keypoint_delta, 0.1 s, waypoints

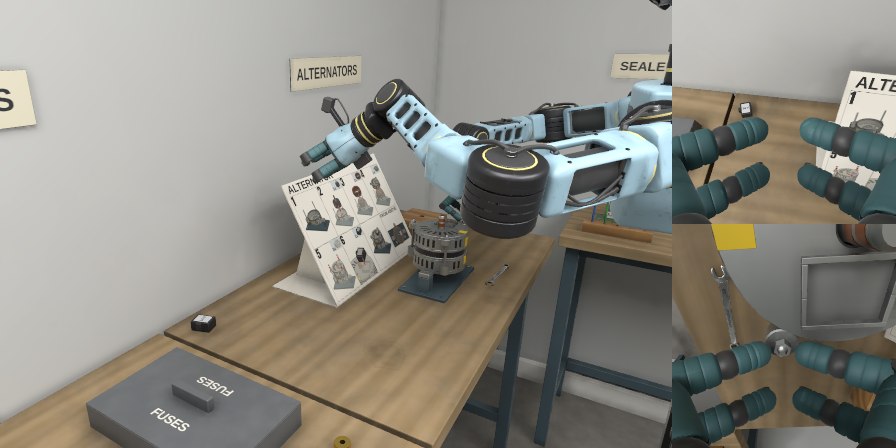R 332 426 1196, 9 99 14, -82 -1 57, 14, tips 19 -15 109, 19 15 109, -19 14 109, -19 -13 108. L -51 234 938, -71 61 34, 43 0 90, 18, tips 19 17 109, 19 -17 109, -19 -18 109, -19 17 108. Base. Camera 565, 0 34 94, 100 0 0

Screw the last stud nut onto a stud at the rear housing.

R500500500486499521484499493t500501500i500500500m500501500r500499501 L499500500499501496503501504t500500500i500500500m500500500r500500500 B500500500
